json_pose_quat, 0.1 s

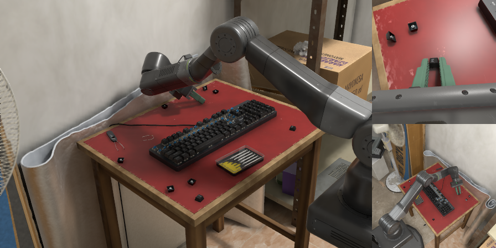R 735 -83 16, -21 -67 -71, -95 31 0, 18. Base. Camera -246 918 710, 63 -60 -49, -71 -71 -5
{"arm": {"position": [0.735, -0.083, 0.016], "rotation": [0.306, 0.546, -0.748, 0.222], "gripper": 0.018}, "base": [0.000, 0.000, 0.000]}

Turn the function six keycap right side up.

{"arm": {"rotation": [0.305, 0.546, -0.748, 0.221], "gripper": 0.033}}
